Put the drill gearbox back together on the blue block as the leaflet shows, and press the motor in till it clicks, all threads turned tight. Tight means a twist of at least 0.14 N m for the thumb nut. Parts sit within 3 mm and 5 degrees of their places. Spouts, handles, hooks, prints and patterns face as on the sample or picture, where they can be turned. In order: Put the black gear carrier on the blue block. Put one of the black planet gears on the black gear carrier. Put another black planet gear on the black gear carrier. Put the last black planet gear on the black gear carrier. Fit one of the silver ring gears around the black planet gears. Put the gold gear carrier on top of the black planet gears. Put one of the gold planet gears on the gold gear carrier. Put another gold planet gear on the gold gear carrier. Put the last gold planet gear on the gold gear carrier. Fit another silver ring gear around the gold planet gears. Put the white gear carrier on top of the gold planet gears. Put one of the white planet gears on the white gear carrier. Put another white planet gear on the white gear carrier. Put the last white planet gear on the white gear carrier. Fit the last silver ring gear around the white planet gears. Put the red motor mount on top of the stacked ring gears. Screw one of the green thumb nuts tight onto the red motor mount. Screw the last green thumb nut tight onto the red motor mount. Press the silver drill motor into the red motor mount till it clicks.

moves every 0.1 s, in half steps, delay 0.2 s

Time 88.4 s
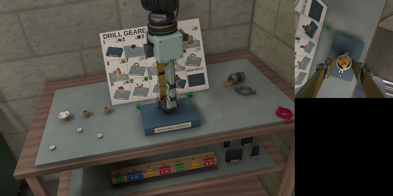C534 R507629440500600500533500406062e473444387

R494438501
R471442504
R442458507498500502493
R410482511
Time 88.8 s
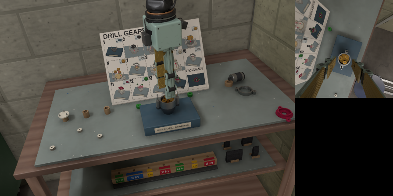C534 R506618440500600501533501406062e470438383

R387496513
R375506514500500500500
R375510514
R375514514
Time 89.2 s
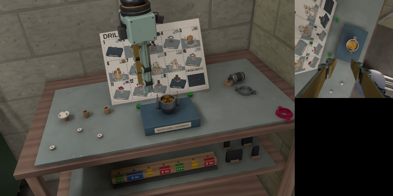C534 R485614443500600500533500406055e458432383

R375512514
R377512515
R375512514
R375512514
